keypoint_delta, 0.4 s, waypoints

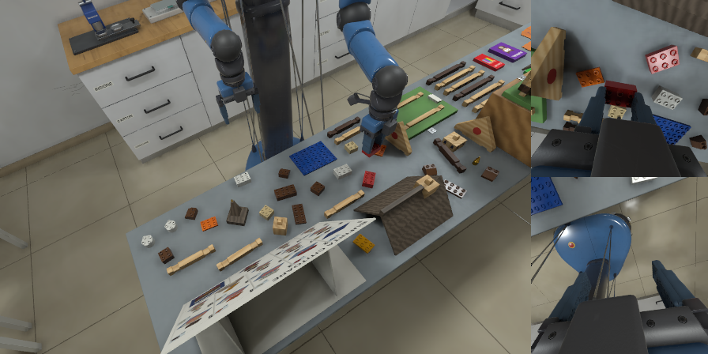R -140 597 699, 0 100 0, -92 0 -39, 94. L 257 674 598, 1 100 0, -80 1 -60, 41. Base. Camera 750, -9 80 59, 99 11 0

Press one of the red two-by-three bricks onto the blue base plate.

R500500500 L385504535503501511495501488 B500500500
